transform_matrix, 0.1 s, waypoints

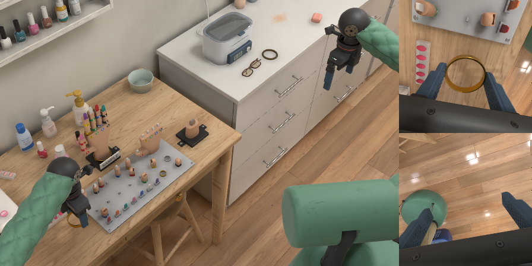R 464 -630 268, 0 0 -100, 0 -100 0, 110. L 723 234 67, 0 0 -100, -100 -6 0, 60. Base. Camera -106 528 1313, 49 -47 -74, -68 -73 1
right matrix: 1.000 0.000 -0.001 0.464 0.000 -1.000 0.002 -0.630 -0.001 -0.002 -1.000 0.268; gripper: 0.110
left matrix: 0.063 -0.998 -0.001 0.723 -0.998 -0.063 0.001 0.234 -0.001 0.001 -1.000 0.067; gripper: 0.060
base: 0.000 0.000 0.000

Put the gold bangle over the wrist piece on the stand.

right matrix: 1.000 0.000 0.000 0.464 0.000 -1.000 0.001 -0.631 0.000 -0.001 -1.000 0.268
left matrix: 0.073 -0.997 0.002 0.734 -0.997 -0.073 0.003 0.132 -0.003 -0.003 -1.000 0.083; gripper: 0.050
